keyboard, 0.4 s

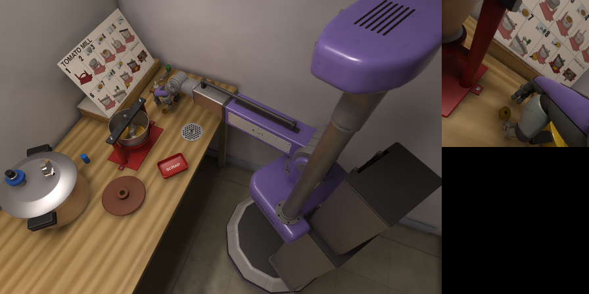R -258 1022 898, 0 100 0, -85 1 52, 47, tips 14 17 122, 23 78 123, 6 78 123, -9 31 78, -18 32 70. Base. Camera 1069, 1 84 54, 100 -2 0

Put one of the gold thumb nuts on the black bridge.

> f28 x10 thumb 1 6 0 index 0 -5 0 middle 0 -7 0
